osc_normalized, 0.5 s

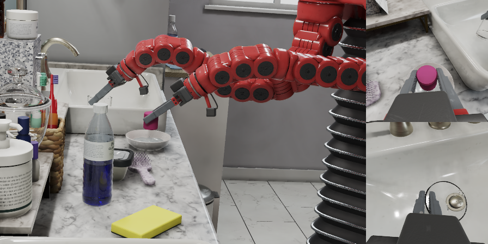R 576 -698 954, 28 -64 -72, -93 -35 -5, 8. L 685 -380 985, 35 -69 -63, -89 -45 0, 38. Camera 1957 628 1400, -79 -56 -25, -59 80 7

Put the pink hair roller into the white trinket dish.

[0.000, 0.002, -0.034, 0.000, 0.000, 0.000, 0.99, 0.000, 0.000, 0.000, 0.000, 0.000, 0.000, 0.17]
